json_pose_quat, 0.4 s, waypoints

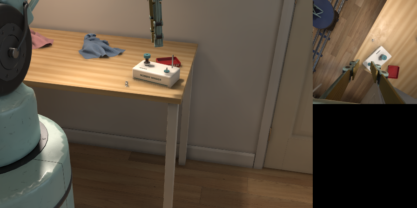R 978 -127 214, -1 -8 -100, 93 37 -4, 46. Camera -498 -382 768, 86 15 -49, 18 -98 3
{"arm": {"position": [0.978, -0.127, 0.214], "rotation": [0.019, 0.562, 0.826, -0.038], "gripper": 0.046}}

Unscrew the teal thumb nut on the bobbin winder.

{"arm": {"position": [1.051, -0.078, 0.187], "rotation": [0.007, 0.769, 0.639, 0.000]}}
